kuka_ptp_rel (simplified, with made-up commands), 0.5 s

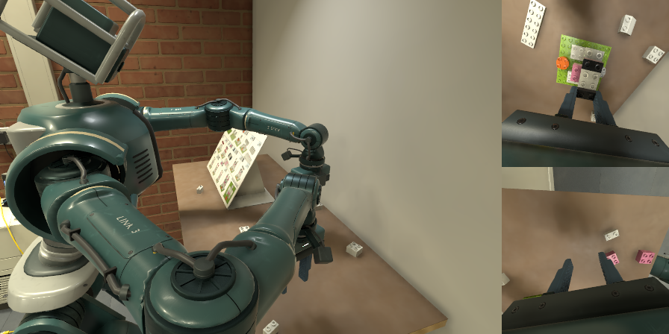R joints 91 65 -97 116 -92 85 -55, 404 -281 851, 0 0 -100, -96 -27 0, 48. L joints 94 -9 -102 43 -78 85 -24, 558 -54 875, 0 0 -100, 96 27 0, 30. Torso joints 314. Base. Camera 191 -659 1287, 28 88 -39, 95 -30 0

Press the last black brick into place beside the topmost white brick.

L: PTP_REL {A1 -0.42, A2 -0.17, A3 -0.18, A4 -0.45, A5 0.02, A6 0.17, A7 0.23}
L: GRIP(20.3)
